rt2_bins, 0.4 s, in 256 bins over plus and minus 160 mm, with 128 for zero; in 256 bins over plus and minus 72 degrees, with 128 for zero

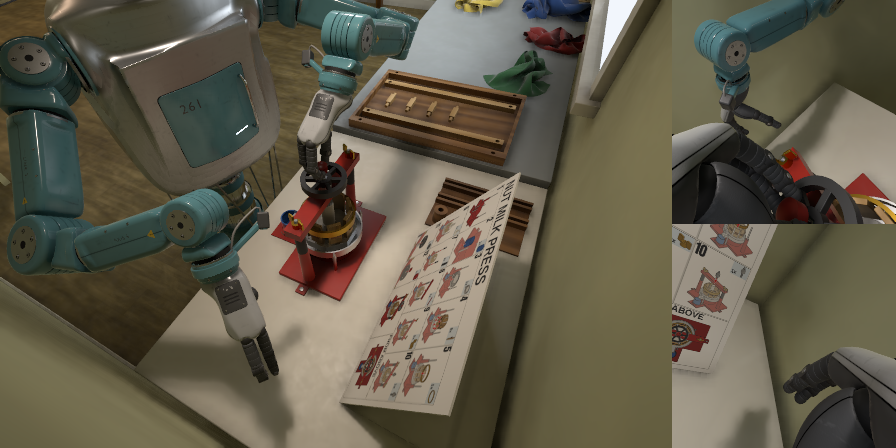R 593 -216 934, 0 -1 -100, 94 -33 0, 96, tips 15 -12 123, 21 105 124, 4 106 125. L 447 52 1034, 0 0 -100, -34 94 -1, 14, tips 14 -31 124, 22 -61 125, 4 -61 125. Base. Camera 857 -245 1482, -50 39 -78, 67 74 -6

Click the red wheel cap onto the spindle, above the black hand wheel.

0 128 128 128 128 128 128 0 128 128 128 128 128 128 128 128 128 128 129 127 128 128 128 253 128 128 128 128 128 128 128 128 128 128 128 128
